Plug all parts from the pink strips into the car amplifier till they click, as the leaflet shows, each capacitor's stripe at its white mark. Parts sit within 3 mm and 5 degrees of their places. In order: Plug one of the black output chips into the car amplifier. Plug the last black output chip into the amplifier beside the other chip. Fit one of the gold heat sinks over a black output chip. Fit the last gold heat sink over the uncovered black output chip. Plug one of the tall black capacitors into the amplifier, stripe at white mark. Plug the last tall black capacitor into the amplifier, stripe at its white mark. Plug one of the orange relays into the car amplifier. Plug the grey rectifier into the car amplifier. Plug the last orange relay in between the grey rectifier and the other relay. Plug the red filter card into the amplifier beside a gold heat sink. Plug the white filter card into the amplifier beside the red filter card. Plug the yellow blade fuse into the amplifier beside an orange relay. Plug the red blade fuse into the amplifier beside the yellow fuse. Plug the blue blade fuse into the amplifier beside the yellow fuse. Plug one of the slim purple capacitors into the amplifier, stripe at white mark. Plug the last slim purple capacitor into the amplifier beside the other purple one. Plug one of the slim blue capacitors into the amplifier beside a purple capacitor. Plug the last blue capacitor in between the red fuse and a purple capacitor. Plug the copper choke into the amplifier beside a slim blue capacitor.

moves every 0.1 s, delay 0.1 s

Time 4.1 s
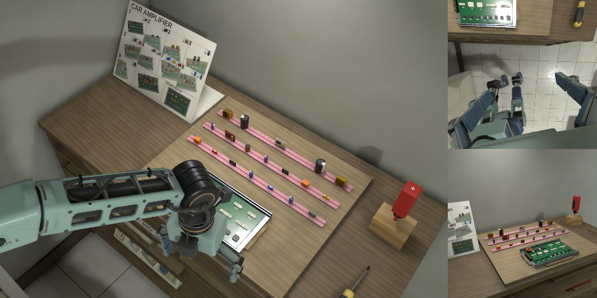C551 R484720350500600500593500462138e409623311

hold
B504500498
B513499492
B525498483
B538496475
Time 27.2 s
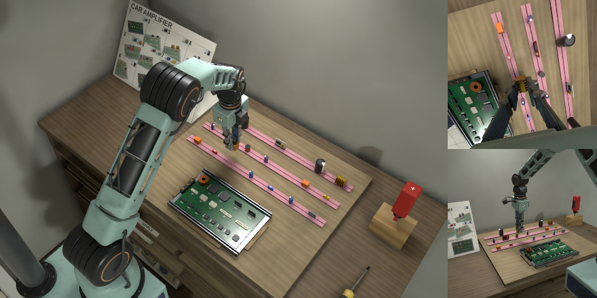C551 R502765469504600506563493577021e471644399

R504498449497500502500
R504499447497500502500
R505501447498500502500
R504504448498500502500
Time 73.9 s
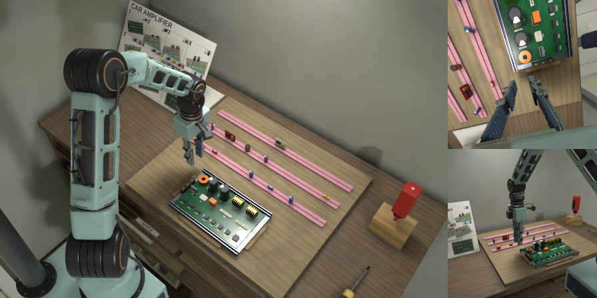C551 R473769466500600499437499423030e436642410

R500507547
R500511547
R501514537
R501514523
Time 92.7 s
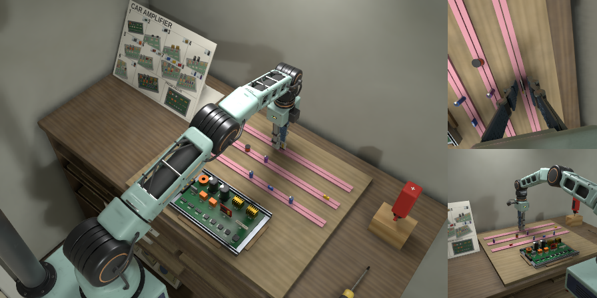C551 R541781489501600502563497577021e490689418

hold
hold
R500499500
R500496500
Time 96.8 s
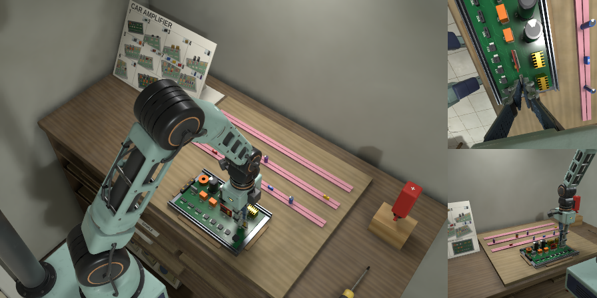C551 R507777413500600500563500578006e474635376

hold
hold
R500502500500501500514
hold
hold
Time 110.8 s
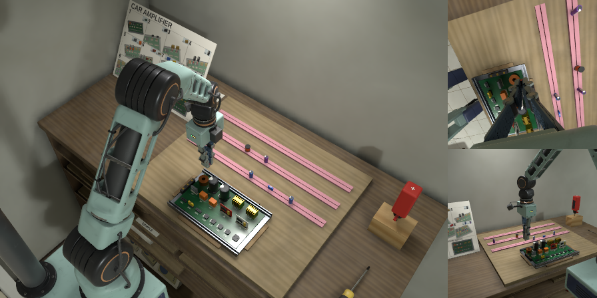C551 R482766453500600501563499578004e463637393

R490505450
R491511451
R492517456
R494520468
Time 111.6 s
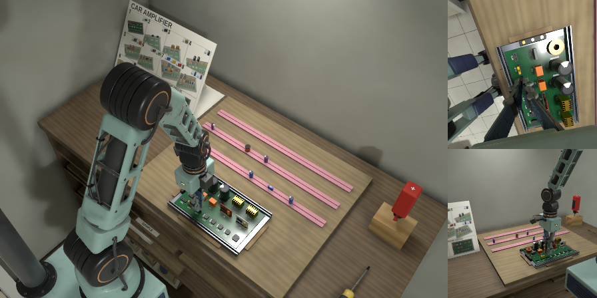C551 R476777424500600500563500578004e460631383

R500501500
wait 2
R500501500
R500502500
R500504500
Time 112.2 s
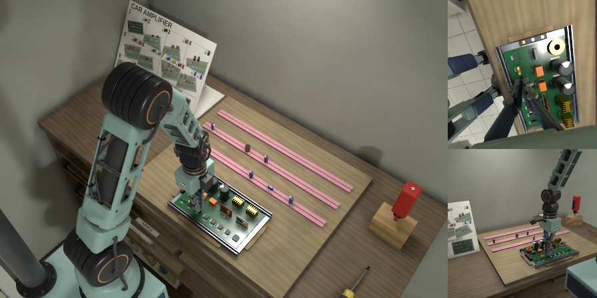C551 R476778424500600500563500578004e460631383

R500505500
R500505500
R500506500
R500507500
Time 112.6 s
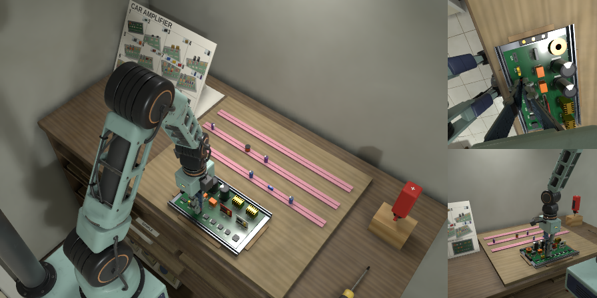C551 R476779424500600500563500578004e461632385

R500508500
hold
hold
R500503500
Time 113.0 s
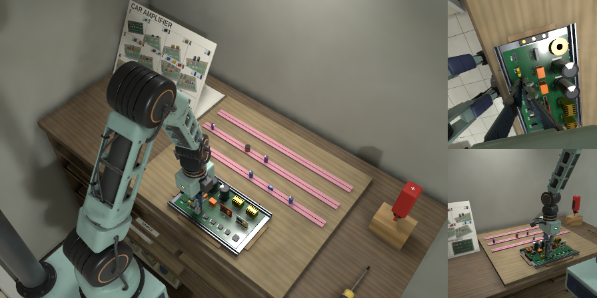C551 R476780424500600500563500578004e462632386

R500502500
hold
hold
R500501500500500500510
R500501500500500500509
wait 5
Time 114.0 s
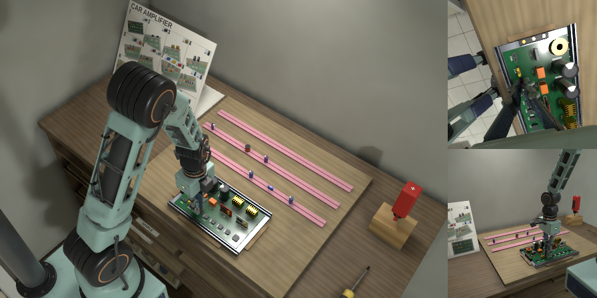C551 R476780424500600500563500578014e462632386

hold
R501495501
R501486501
R510477503
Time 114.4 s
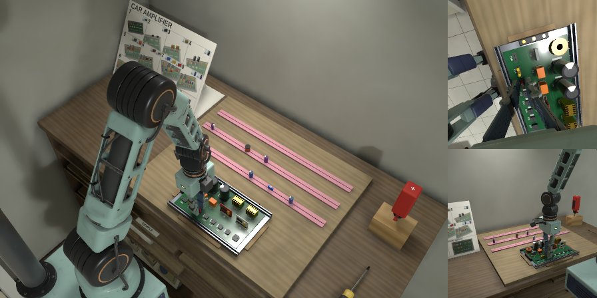C551 R476779424500600500563500578015e460631383

R524472509
R537475515500500501508
R544485517
R550494518
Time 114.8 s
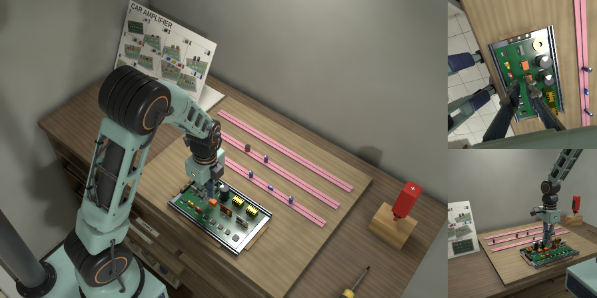C551 R485769428500600500563500578015e461630379

R550500519
R549504519
R548507519
R549511519
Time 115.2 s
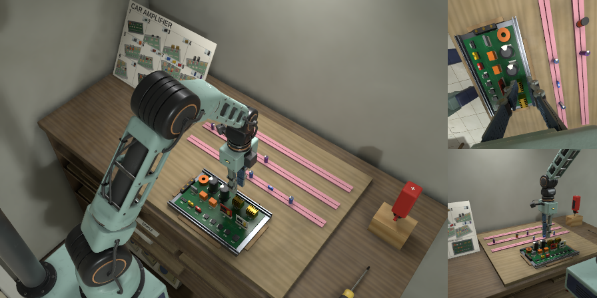C551 R510768437499600500563501578023e477640385

R547514517
R539517514
R527518511
R515516507
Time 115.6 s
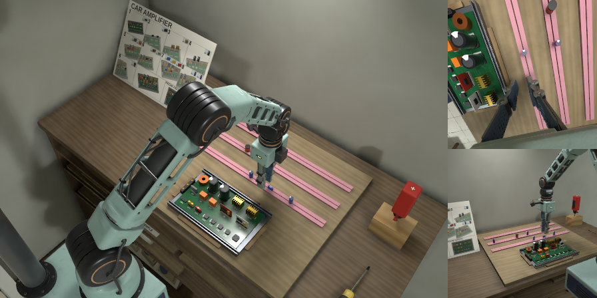C551 R529775444498600500563501578023e488651391

R505511503e501506507
R500506500
R499502500
hold
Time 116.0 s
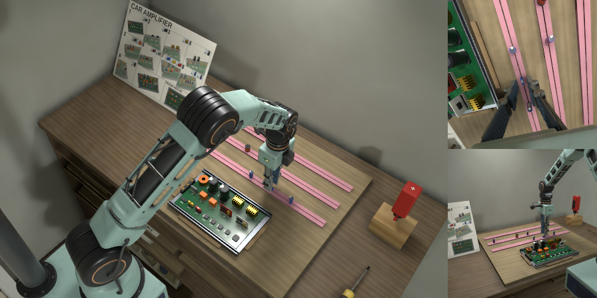C551 R531779446499600500563501578023e489653393

hold
hold
R500505500
R500511500
R500512500
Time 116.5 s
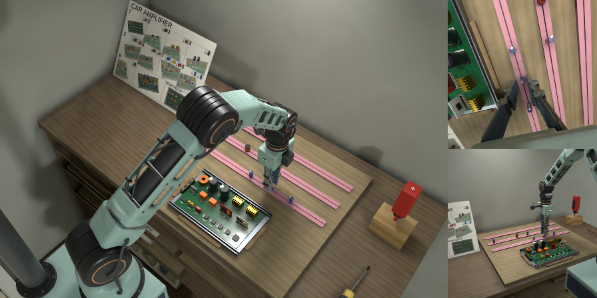C551 R531780446499600500563500578023e489654393

R500508500500501500477
R500504500
hold
hold
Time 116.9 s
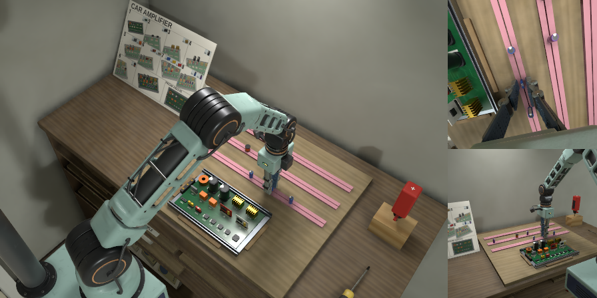C551 R531784446499600500564500577008e490656394

hold
hold
R500499500
R500496500
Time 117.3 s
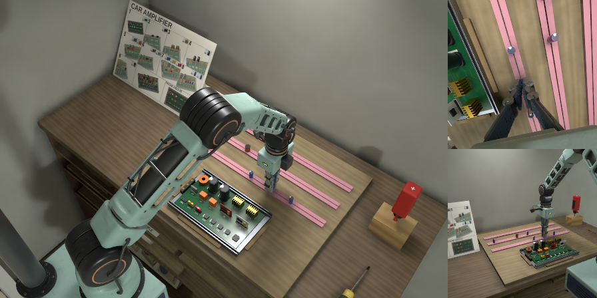C551 R531784446499600500564500577004e490656394

R499491500
R495482499500506500500
R490474498500514500500
R480473496499526500500
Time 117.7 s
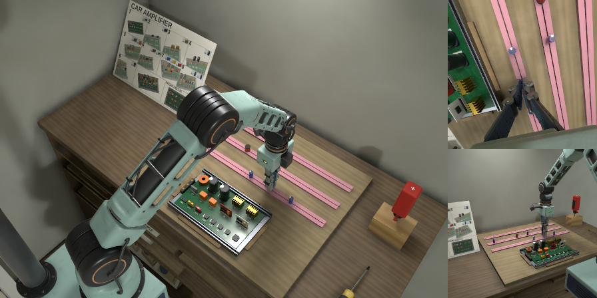C551 R530779446500600501566500575004e488653393

R472477495499537501500
R469483495499541500500
R468488495499543500500
R469493495500543501500
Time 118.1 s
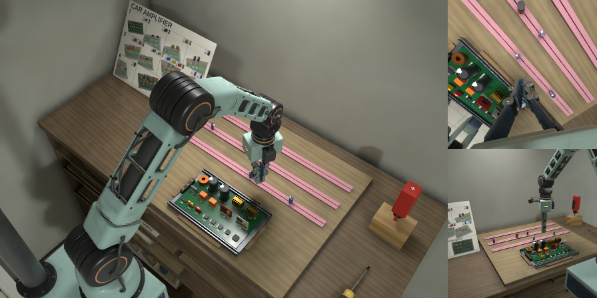C551 R519769443500600500594500533004e475643392

R470495495500541501500
R469496494499542501500
R469497494499542500500
R469498495500542500500
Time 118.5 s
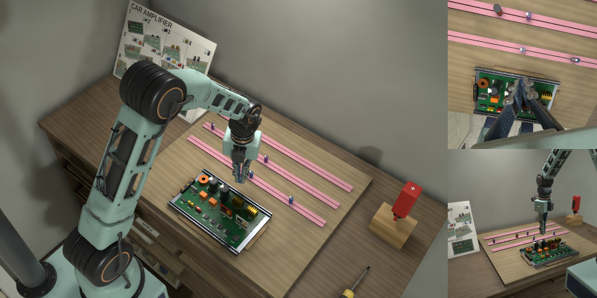C551 R506766441500600500595500469004e464636392

R469499494500543501500
R469501494500543501500
R468502495499543500500
R469502495499541500500
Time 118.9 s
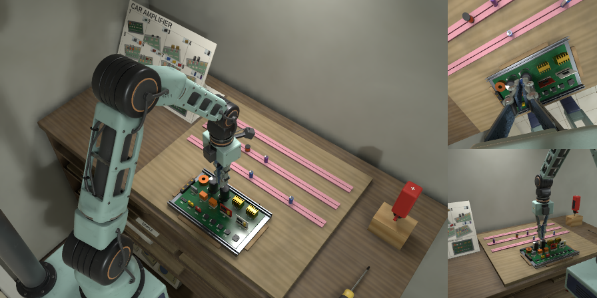C551 R492766438500600500556501417004e453632391

R469503495500542501500
R469505494500543501500
R469506494499542500500
R468509495499542500500
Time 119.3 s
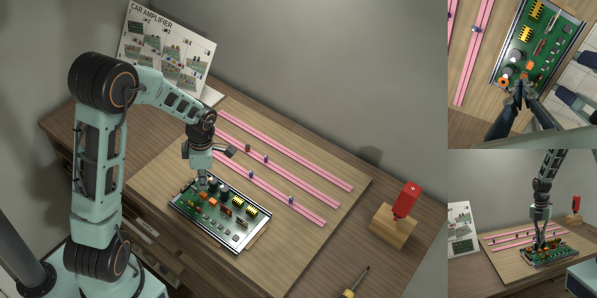C551 R478768436499600500495500400004e444630391

R470512495500540500500
R479516496500530500500
R487518497500518500500
R495515499500508501500
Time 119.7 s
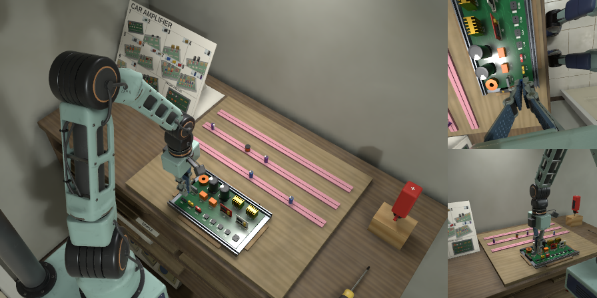C551 R465774433500600499440500420004e436631395

R498509499
R500504500
hold
hold
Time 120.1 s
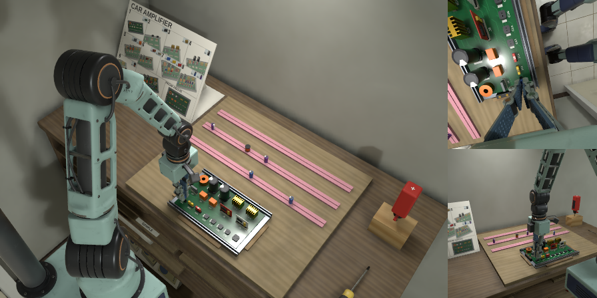C551 R464777433499600500437499423004e437632397

hold
R500501500500500499500
R500502500
R500504500
R500505500
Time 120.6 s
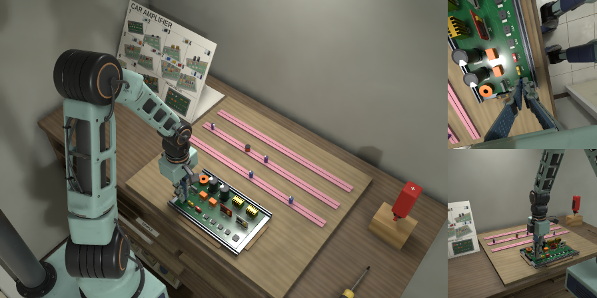C551 R465778433500600500437500423004e437633397

R500505501
R500506500
R500507500
R500508500
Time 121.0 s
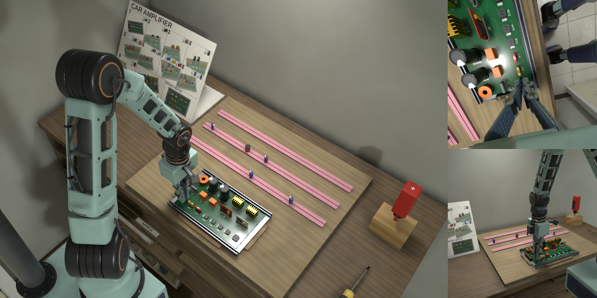C551 R465779433500600500437500423004e437633399

R500507500
hold
R500503500
R500502500
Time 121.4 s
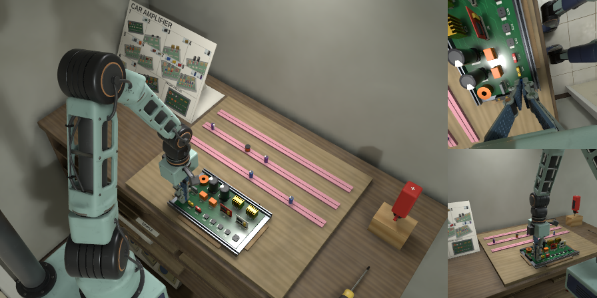C551 R465780433500600500437500423004e438634399

hold
hold
R500502500500500500510
R500502500500500500509
hold
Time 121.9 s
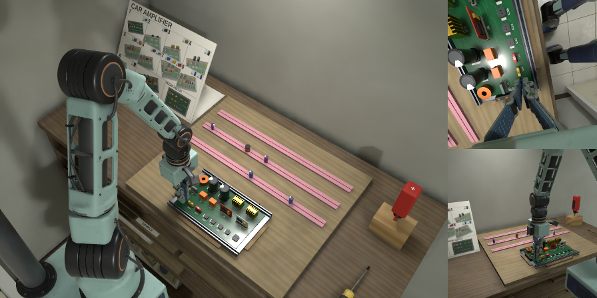C551 R465780433500600500437500423007e438634399

hold
R499495500
R500486500
R503481509
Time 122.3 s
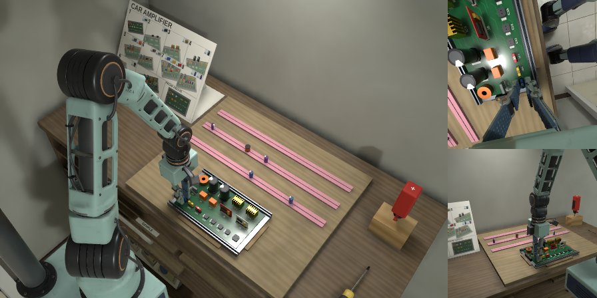C551 R464779433500600500437500423015e437634399

R508479526
R511483540500500500512
R512488545
R513492548
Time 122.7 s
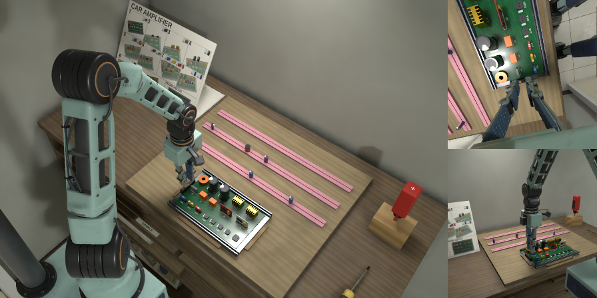C551 R468771446500600500437500423022e436633398

R513495547500500500500
R513496547
R513497547
R514499548
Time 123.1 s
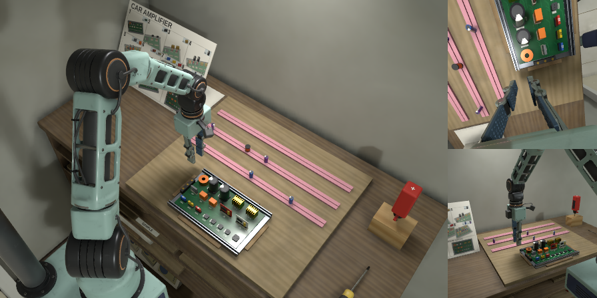C551 R474769467500600499437499423027e437641409

R514500548
R514501548
R513503547
R513505547
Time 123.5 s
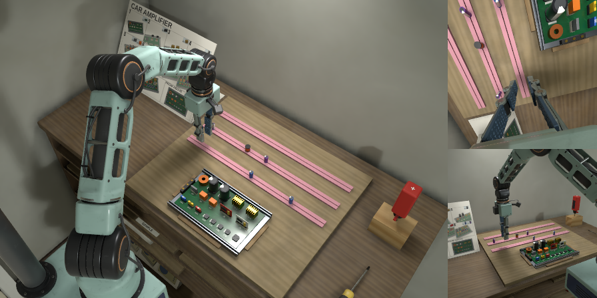C551 R480769488500600499437499423027e441654422

R512508548
R511511540
R507514526
R504512513
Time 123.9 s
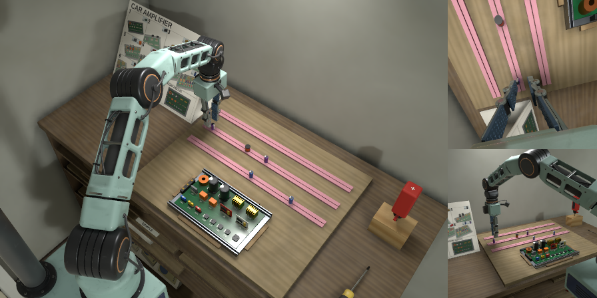C551 R485773507500600499436499423027e447672433

R502509505
R501505502
R500502500
hold
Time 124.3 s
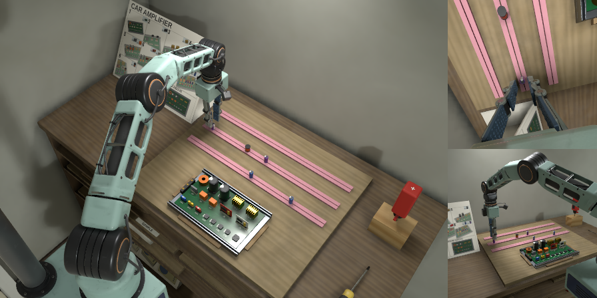C551 R485776509500600500436500423027e449677435

hold
hold
R500505500
R500509500
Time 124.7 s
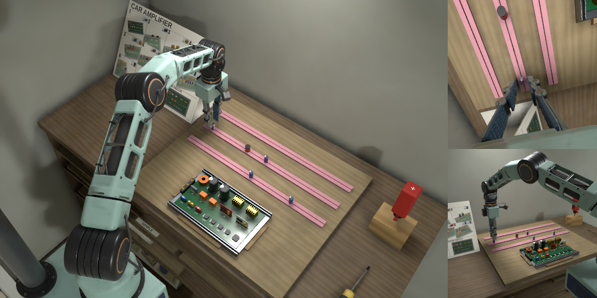C551 R485776509500600500436500423027e449677435

R500512500
R500511501
R500509500
R500506500500500500473
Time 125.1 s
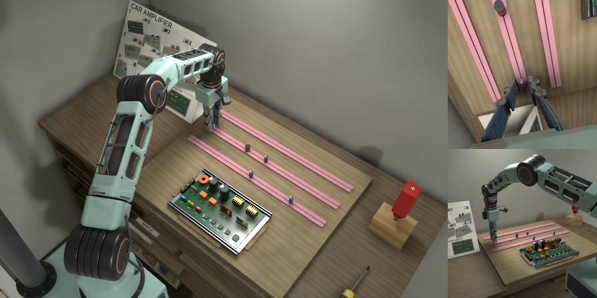C551 R485781509500600500436500423027e449679435

R500504500
hold
hold
hold
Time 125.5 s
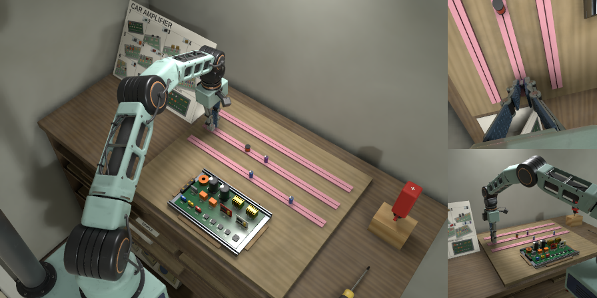C551 R485783509500600500436500423012e449680436

hold
R500499500
R500495500
R500490499500499500500
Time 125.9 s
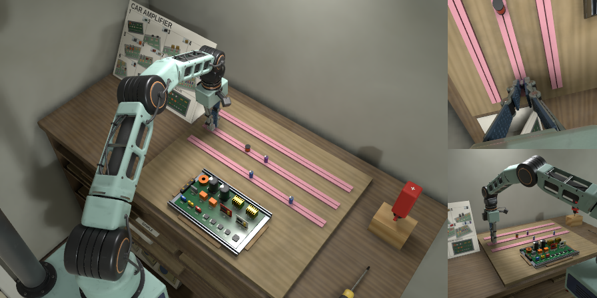C551 R485782509500600500436500423012e449680436

R500483493500494500500
R500478485500486500500
R501478473500474500500
R501482461499464500500
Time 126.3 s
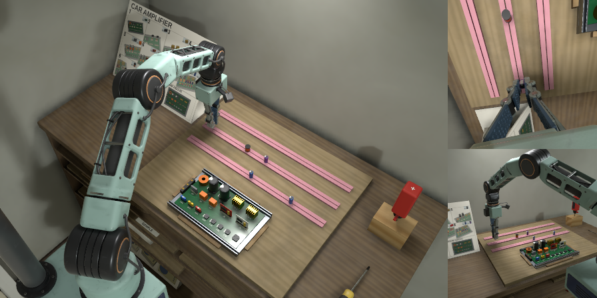C551 R485775505500600501449501414012e448673433

R501486455499459500500
R501488456499458500500
R501491457498458500500
R501492456498457500500e506472472
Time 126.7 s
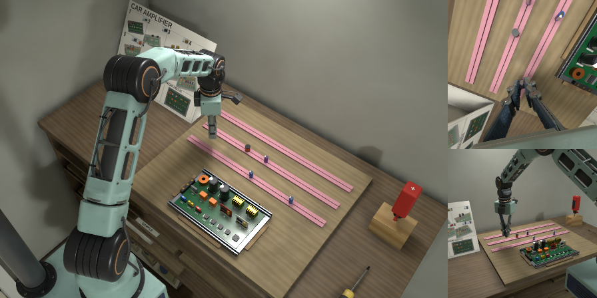C551 R486768485501600501510501400011e450654420

R501493455499457501500e507474471
R501494455499458501500
R501496457499458500500
R501497457499458500500
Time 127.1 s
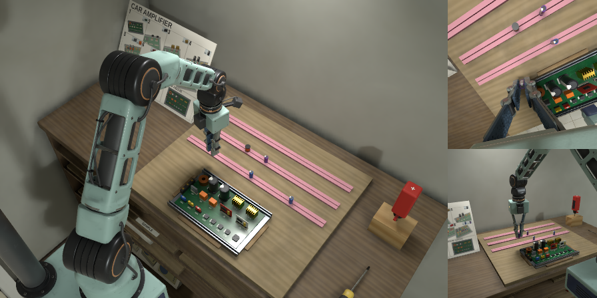C551 R486766466500600501568500427012e452642407

R501497456499458501500
R502498456499457501500
R501499456499457500500
R500501455499458500500
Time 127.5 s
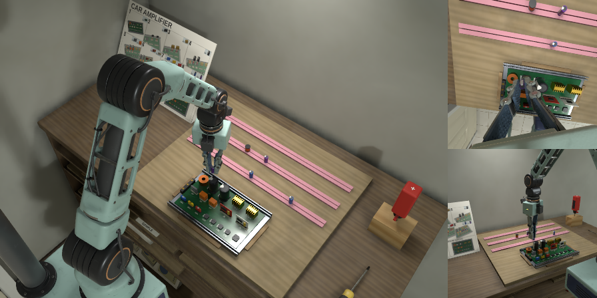C551 R487765446500600501599500483012e456634393

R501503455499458500500
R502505456500457500500
R501509458500458500500
R500514459499460500500
